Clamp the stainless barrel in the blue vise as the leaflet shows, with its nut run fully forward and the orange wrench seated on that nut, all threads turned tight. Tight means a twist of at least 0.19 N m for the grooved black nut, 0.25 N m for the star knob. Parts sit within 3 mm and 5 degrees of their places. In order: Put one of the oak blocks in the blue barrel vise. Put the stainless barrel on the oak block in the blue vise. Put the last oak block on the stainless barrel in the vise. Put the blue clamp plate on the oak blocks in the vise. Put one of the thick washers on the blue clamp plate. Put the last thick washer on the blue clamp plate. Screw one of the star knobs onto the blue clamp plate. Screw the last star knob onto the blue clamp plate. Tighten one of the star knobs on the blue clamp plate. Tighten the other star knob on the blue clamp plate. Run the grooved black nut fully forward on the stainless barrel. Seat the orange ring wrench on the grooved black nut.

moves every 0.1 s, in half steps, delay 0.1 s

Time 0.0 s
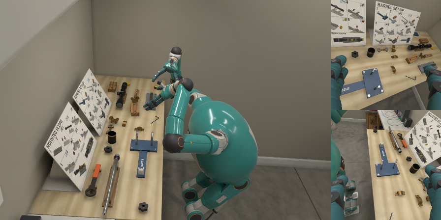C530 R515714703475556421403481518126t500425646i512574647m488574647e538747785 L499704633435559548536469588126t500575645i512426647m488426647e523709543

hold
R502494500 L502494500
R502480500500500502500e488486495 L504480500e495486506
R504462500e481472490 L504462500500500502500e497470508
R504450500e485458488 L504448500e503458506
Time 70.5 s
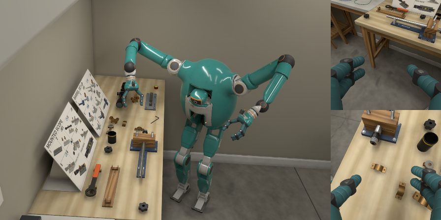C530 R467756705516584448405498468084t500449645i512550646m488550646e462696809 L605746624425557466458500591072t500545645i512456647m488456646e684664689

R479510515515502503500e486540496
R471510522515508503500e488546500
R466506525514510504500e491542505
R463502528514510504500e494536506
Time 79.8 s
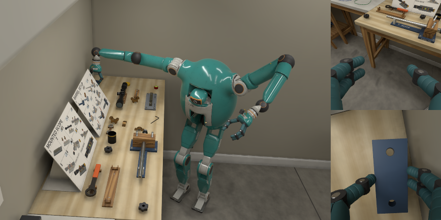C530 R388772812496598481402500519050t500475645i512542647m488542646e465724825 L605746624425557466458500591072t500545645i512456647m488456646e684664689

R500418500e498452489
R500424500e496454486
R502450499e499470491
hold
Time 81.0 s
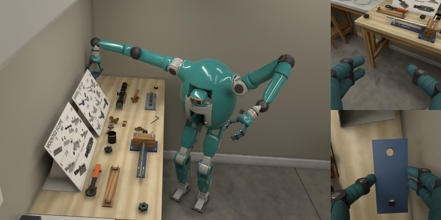C530 R389757808499598481400500505050t500475645i512542647m488542646e463714820 L605746625425557466458500591072t500545645i512456647m488456646e684664689

R515478450501446502500e493472481
R522476439500434500500e497466479
R532476431498426501500e501460486
R539484429498422501500e507462492
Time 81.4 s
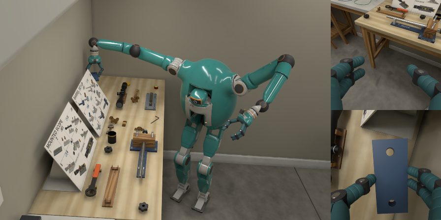C530 R393753796507598482409499459050t500475645i512542647m488542646e462707817 L605746624425557466458500591072t500545645i512456647m488456646e684664689

R546494432500422500500e503474494
R554494429498418501500e505480501
R563502433500418500500e507488508
R564506440500422500500e505496509
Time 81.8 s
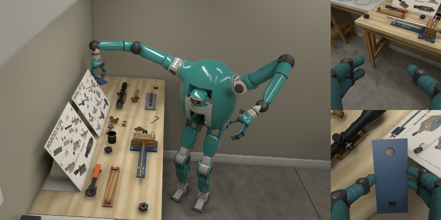C530 R403753783515598489443499418050t500475645i512542647m488542646e463703817 L605746624425557466458500591072t500545645i512456647m488456646e684664689

R564504447497428499500e506498510
R564510456497434499500e504502511
R559510466500442500500t500523491e504504511
R551508473498450501500e503502510
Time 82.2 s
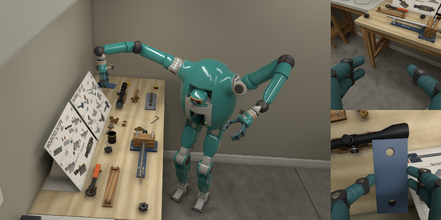C530 R418756771519598499497500400050t500475645i512542647m488542646e465703819 L605746624425557466458500591072t500545645i512456647m488456646e684664689

R547506477497458499500e506498510
R539506484499468498500
R528502488499476498500
R517500493500484500500
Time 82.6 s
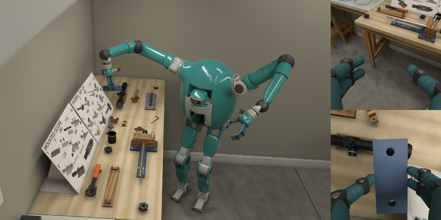C530 R426758767519598503521499402050t500475645i512542647m488542646e465703821 L605746624425557466458500591072t500545645i512456647m488456646e684664689

hold
hold
R501494502499500498500
hold
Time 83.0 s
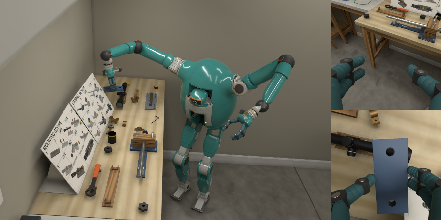C530 R427759767519598504526499403050t500475645i512542647m488542646e465703821 L605746624425557466458500591072t500545645i512456647m488456646e684664689

R500496500
B502502498
B505506495
B510512491
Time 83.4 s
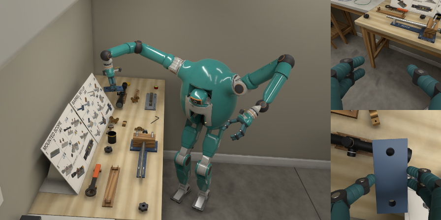C530 R428759767519598503525498403050t500475645i512542647m488542646e466703820 L604746623425557466459500591072t500545645i512456647m488456646e684664687

B515517487
B520522483
B523526480
B526529477
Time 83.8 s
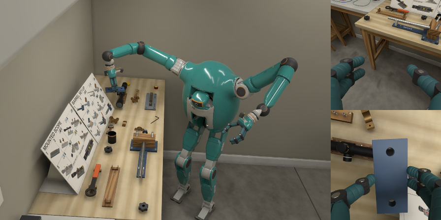C530 R432759763519598503520499402050t500475645i512542647m488542646e473703815 L601746611424557470463500593072t500545645i512456647m488456646e684664671

B529532475
R502494499 B531534473
B532536472
B532536472
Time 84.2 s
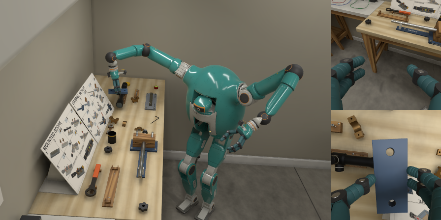C530 R438759757519598501513499401050t500475645i512542647m488542646e483703806 L595746592421557476471500596072t500545645i512456647m488456646e682664645

B531535473
B530533474
B528531475
B526528478
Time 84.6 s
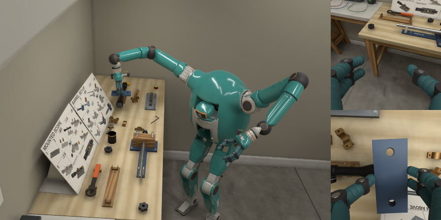C530 R444759750519598500505499400050t500475645i512542647m488542646e493703795 L587746573420557483479500598072t500545645i512456647m488456646e678664619

B522524481
B518520484
B513516488
B509510492
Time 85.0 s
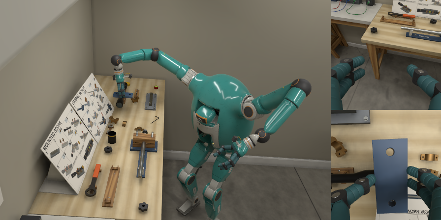C530 R448759746519598499500499400050t500475645i512542647m488542646e498703788 L581747562419557487483500599072t500545645i512456647m488456646e674664604

hold
hold
hold
hold
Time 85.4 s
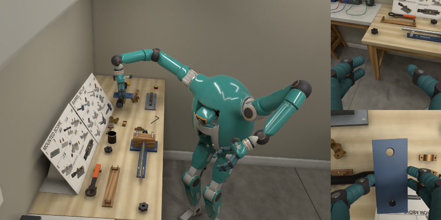C530 R448759746519598498499499400050t500475645i512542647m488542646e499703788 L581746561419557487484500599072t500545645i512456647m488456646e674664602

hold
hold
hold
hold
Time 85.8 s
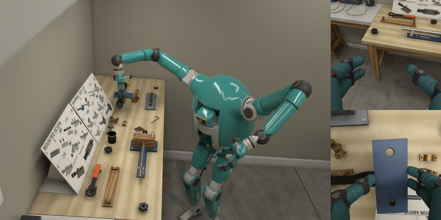C530 R448759745519598499499499400050t500475645i512542647m488542646e499703788 L581746561419557487484500599072t500545645i512456647m488456646e674664602

hold
hold
R501496499
R501498496500502500500
R503500494
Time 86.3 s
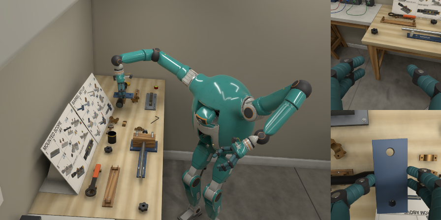C530 R448759745519598499499499400050t500475645i512542647m488542646e499703788 L581746561419557487484500599072t500545645i512456647m488456646e674664602

R503500491500504500500e499510501
R504502490e496516501
R505502486499504501500e499510501
R507504484499506501500e497508500
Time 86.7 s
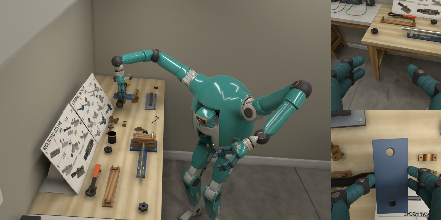C530 R449760743519598498496499400050t500475645i512542647m488542646e498705788 L581746561419557487484500599072t500545645i512456647m488456646e674664602

R507506482500506500500e494512497
R505504477499504499500e493512496
R507508476499504499500e491512494
R510508470499506501500e494512497
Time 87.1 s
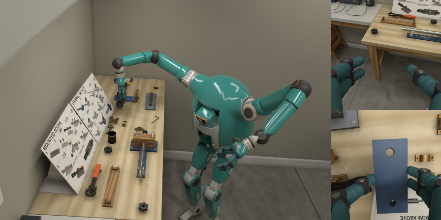C530 R450763739520598497492499400050t500475645i512542647m488542646e497707787 L581746561419557487484500599072t500545645i512456647m488456646e674664602

R511510466499506501500e490514493
R511508463500506500500e487516490
R511508460500504500500e487510487
R512506459499504501500e486506486
